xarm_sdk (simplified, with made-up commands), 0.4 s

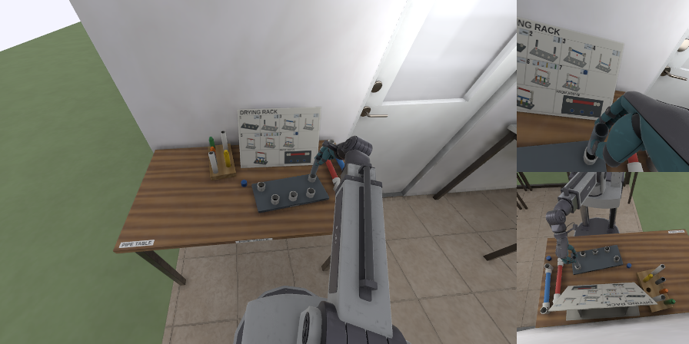R 675 -13 154, 4 40 -92, 99 -16 -2, 20, tips 15 27 122, 24 61 123, 6 62 122, -8 28 65, -17 31 57. Base. Camera 37 180 747, 67 8 -74, 12 -99 0
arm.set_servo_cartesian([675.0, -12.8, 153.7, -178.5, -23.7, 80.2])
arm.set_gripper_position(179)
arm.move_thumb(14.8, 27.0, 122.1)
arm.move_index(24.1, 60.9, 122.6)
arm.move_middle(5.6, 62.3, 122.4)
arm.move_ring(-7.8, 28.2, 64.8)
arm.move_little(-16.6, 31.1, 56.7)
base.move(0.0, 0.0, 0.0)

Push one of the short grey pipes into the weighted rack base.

arm.set_servo_cartesian([674.7, -12.6, 135.4, -176.7, -22.8, 79.5])
arm.set_gripper_position(44)
arm.move_thumb(16.7, 43.5, 116.9)
arm.move_index(22.5, 53.7, 120.7)
arm.move_middle(5.5, 56.5, 120.0)
arm.move_ring(-8.0, 28.3, 63.0)
arm.move_little(-15.9, 30.7, 58.4)
base.move(-0.1, 0.1, 0.0)
